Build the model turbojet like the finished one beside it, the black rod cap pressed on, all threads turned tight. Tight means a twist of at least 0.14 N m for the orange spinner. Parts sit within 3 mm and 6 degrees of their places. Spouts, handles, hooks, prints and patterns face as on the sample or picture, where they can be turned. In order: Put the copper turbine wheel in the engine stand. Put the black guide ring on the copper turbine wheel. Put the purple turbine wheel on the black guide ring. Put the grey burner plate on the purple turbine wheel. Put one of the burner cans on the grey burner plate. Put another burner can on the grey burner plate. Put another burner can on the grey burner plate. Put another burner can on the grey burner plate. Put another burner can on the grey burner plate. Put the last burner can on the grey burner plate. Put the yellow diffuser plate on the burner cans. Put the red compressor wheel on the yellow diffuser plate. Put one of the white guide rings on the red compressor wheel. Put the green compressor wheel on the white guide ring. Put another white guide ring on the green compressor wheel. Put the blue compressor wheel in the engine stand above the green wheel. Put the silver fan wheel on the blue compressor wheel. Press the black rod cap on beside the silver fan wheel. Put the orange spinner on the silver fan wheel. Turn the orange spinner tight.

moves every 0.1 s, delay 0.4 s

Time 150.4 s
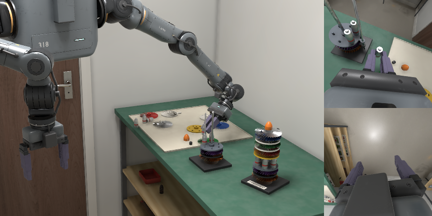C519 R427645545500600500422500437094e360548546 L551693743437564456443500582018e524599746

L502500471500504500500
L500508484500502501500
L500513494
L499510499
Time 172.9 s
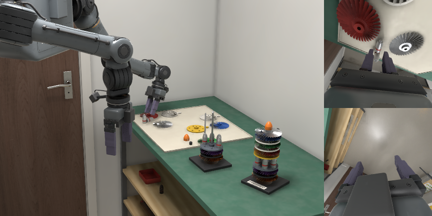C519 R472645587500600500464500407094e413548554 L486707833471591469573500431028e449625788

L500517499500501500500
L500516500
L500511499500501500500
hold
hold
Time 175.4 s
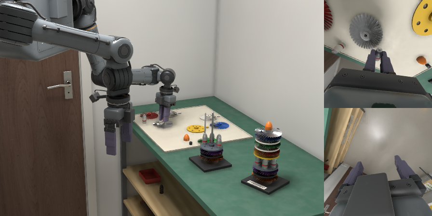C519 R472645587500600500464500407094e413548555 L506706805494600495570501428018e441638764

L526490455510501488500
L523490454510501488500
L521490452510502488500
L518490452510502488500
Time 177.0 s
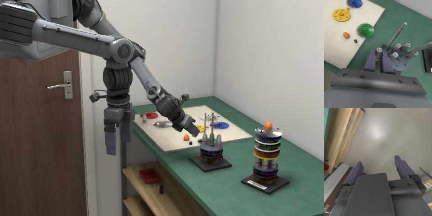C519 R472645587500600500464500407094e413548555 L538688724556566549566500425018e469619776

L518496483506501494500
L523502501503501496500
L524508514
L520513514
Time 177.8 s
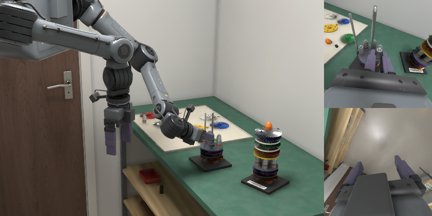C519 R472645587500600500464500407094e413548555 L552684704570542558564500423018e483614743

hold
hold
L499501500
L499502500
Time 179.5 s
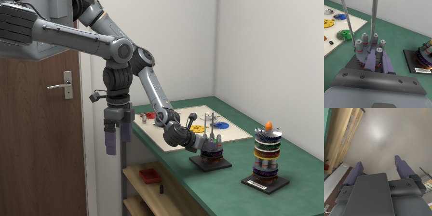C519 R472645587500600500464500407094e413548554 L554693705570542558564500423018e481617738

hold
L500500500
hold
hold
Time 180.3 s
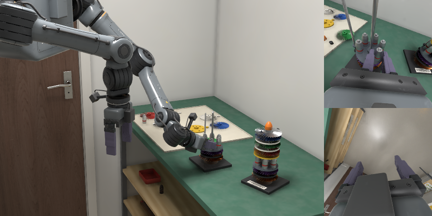C519 R472645587500600500464500407094e413548554 L553693705570542558564500423024e481617738

L480480492500499500509
L478487509500499501500
L477496528499500502500
L476502542499500502500
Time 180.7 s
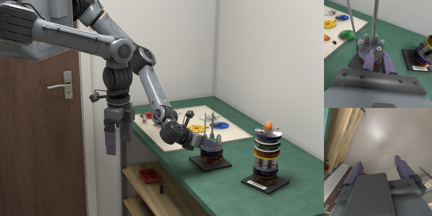C519 R472645587500600500464500407094e413548554 L549689702570543558564500423024e481616740

L476505548499499502500
L476506549498499502500
L476506550498499502500
L476505550499499502500
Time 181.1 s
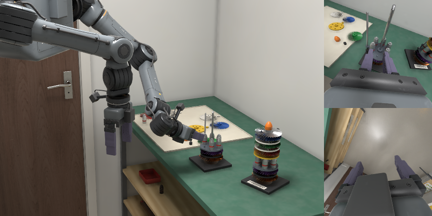C519 R472645587500600500464500407094e413548554 L539684708569545557564500423034e483615750

L476505549499499502500
L475506548498499502500
L476506549498499502500
L476505549498499502500
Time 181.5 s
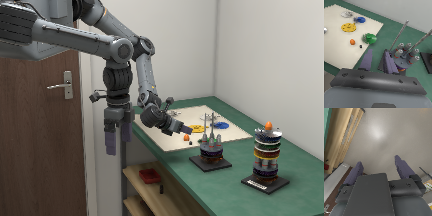C519 R472645587500600500464500407094e413548554 L528687730567548557565500424033e480611772

L476505549498499503500
L476506549
L475506549499499502500
L476505549498499502500
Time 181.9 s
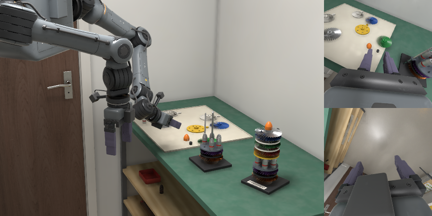C519 R472645587500600500464500407094e413548554 L517689752565552556566500425033e476604789

L476505549498499503500
L476505549498499503500
L477505544
L483504533499500501500e504487502
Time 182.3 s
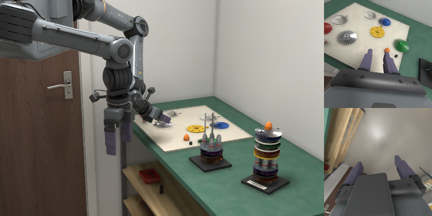C519 R472645587500600500464500407094e413548554 L506692773562555555566500425033e472594801

L488503523499500502500e495498505
L488502522e489503509
L489502521500500501500e488504509
L487503525499500501500e488500510
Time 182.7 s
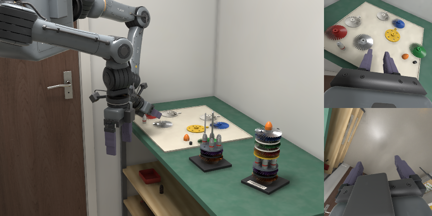C519 R472645587500600500464500407094e413548554 L496694793560559554567500426033e474583805

L482504537498499501500e481496516
L477505546498499502500e473495520
L476506547e474494519
L481508538499500501500e482497512
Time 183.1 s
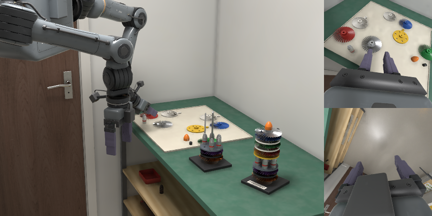C519 R472645587500600500464500407094e413548554 L491695803559561553567500426033e470583808

L489512523499500501500e489502506
L495511511
L498506503
hold
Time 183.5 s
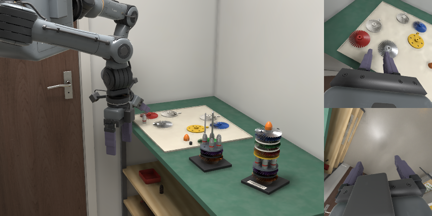C519 R472645587500600500464500407094e413548554 L481697822557563553568500427033e460581816

hold
L500506500
L500513500e497510498
L500520499e496516496
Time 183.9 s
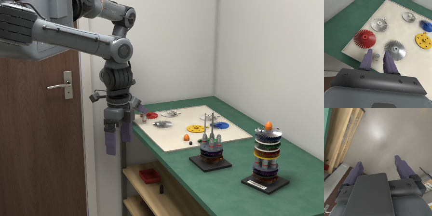C519 R472645587500600500464500407094e413548554 L479701826556564552568500427033e457582817

L500523499e497519494
L501521498
L500516500
L500509500
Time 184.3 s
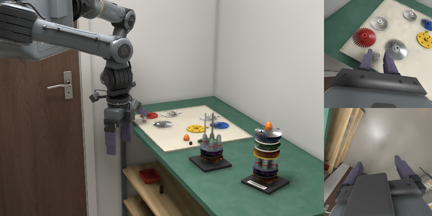C519 R472645587500600500464500407094e413548555 L479705826556564552568500427033e457584816

hold
hold
L500499501500500500466
hold
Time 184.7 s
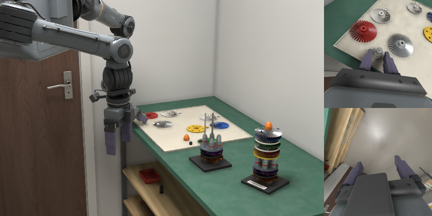C519 R472645587500600500464500407094e413548555 L479713826556564552568500427033e456592814

L500500500
hold
hold
hold
L500499499
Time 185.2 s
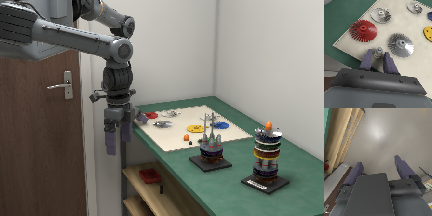C519 R472645587500600500464500407094e413548554 L480713826556564552568500427033e456592813

L501493498
L503487494
L511487482500501500500
L518489469500503500500
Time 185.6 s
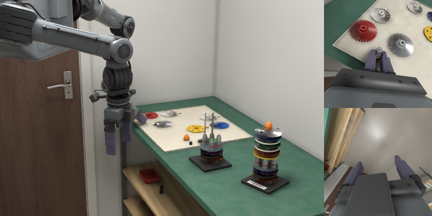C519 R472645587500600500464500407094e413548554 L480713826556564552568500427018e456592813

L523489459499503500500
L525488455500503500500
L527487454500504500500
L527488453500504500500
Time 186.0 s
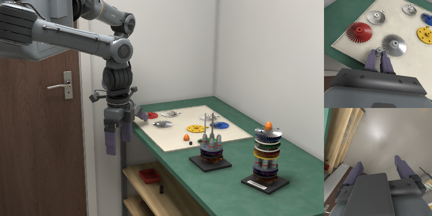C519 R472645587500600500464500407094e413548554 L483708820557564552567500426018e457589814

L526488454500504500500
L526488453500504499500
L526488453500504499500
L526488453500503500500
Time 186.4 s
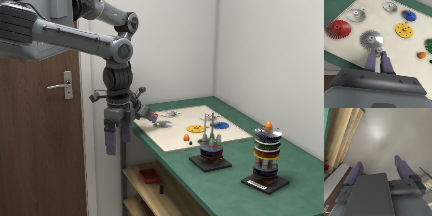C519 R472645587500600500464500407094e413548555 L494703800559565548563500422018e461589812

L526488454500503500500
L526488454500504500500
L526488454499504500500
L526488454499504500500
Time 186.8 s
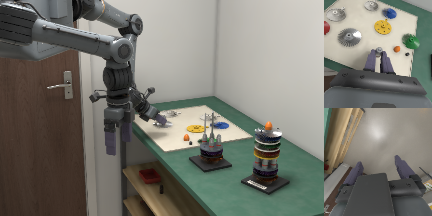C519 R472645587500600500464500407094e413548555 L506697780562564545558500419018e466591808

L526488454500504500500
L526488453500504500500
L525488453500504500500
L526487454500504500500
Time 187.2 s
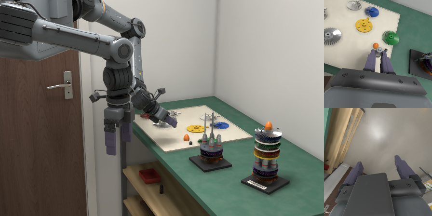C519 R472645587500600500464500407094e413548555 L517692759564565541554500416018e469596802

L527487453500504500500
L526488453500503500500
L525489454499503499500
L524492456499504499500
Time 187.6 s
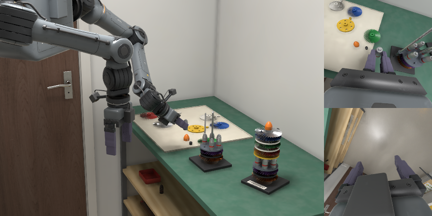C519 R472645587500600500464500407094e413548555 L529687739567564538549500413018e472604794

L519505465500503500500
L513517476500502500500
L506522488
L502519497
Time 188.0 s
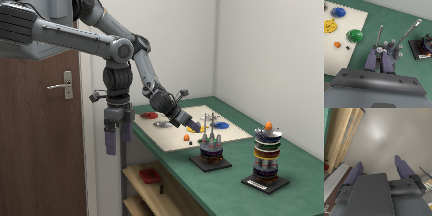C519 R472645587500600500464500407094e413548555 L541682718569564534544500410018e475611781

L500511500
hold
hold
L500501500
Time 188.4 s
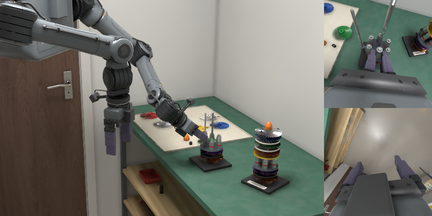C519 R472645587500600500464500407094e413548555 L546688709570564532542500409018e478615769

L500502500
L500504500
L500504500
L500504500
L500504500
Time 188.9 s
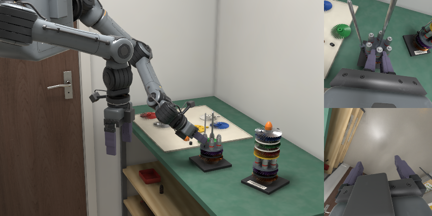C519 R472645587500600500464500407094e413548554 L546690709570564532542500409018e478616768

L500505500
L500505500
L500504500
hold
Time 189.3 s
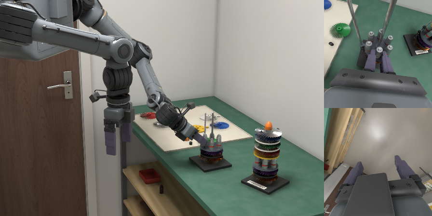C519 R472645587500600500464500407094e413548554 L546692709570564532542500409018e477616767

hold
hold
hold
hold
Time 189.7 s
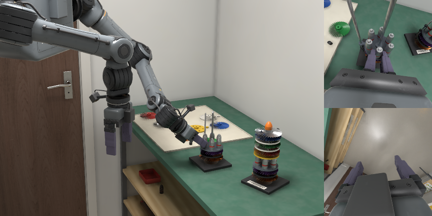C519 R472645587500600500464500407094e413548554 L546694709570564532542500409018e477617766

hold
hold
hold
L500500500500500500510
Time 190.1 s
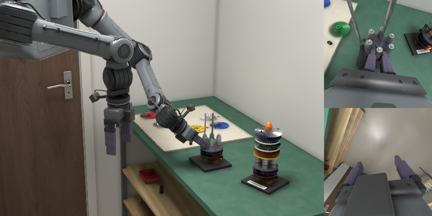C519 R472645587500600500464500407094e413548554 L546694709570564532542500409018e477617766

L500500500500500500507
hold
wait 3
L499499500
L495495498
